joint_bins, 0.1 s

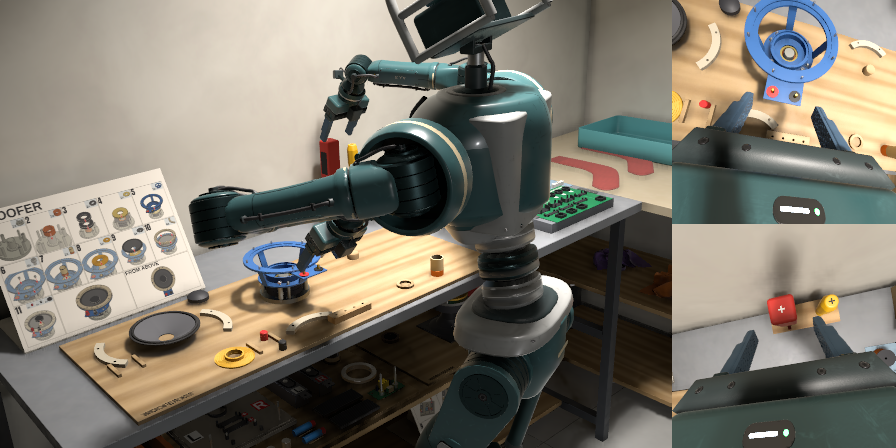R joints 93 60 -90 70 -105 68 -148, 617 -493 251, 47 -17 -87, -33 -94 0, 77. L joints 79 27 -107 137 -153 86 -82, 355 25 136, 60 -23 -76, -34 -94 1, 82. Torso joints 446. Base. Camera -466 1262 776, 50 -79 -36, -86 -51 -6

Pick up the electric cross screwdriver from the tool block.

122 122 128 117 129 121 124 180 128 128 128 128 128 128 128 190 128 128 128 128
